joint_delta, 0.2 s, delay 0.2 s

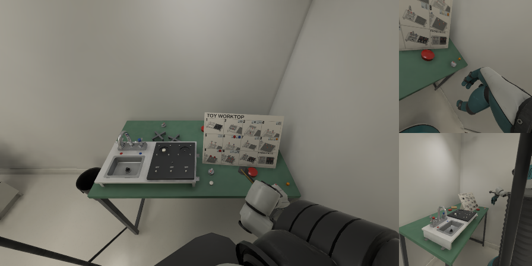R joints -44 30 140 -14 -107 109, 144 -395 949, 0 0 -100, -5 -100 0, 38, tips 15 20 125, 23 73 126, 7 73 125, -10 40 66, -21 39 60. Torso joints 463. Base. Head -30 44. Camera 58 -45 1569, 62 -36 -69, -50 -87 0

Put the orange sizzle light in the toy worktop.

R618652350716476677499t500500500i500500500m500500500r500500500l500500500 B500500500 E501500
